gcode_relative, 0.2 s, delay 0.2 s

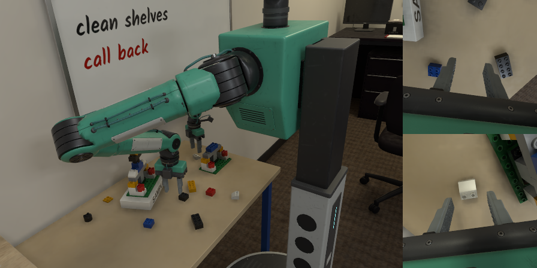R 559 -180 61, 0 1 -100, -95 32 1, 54. L 353 206 119, 1 0 -100, -92 -39 -1, 44. Base. Camera -375 888 817, 58 -69 -43, -79 -62 -6

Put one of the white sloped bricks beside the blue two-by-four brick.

T2 G91 G1 X-0.3 Y0.3 Z0.0 A-0.2 B0.1 C0.0 S43.9
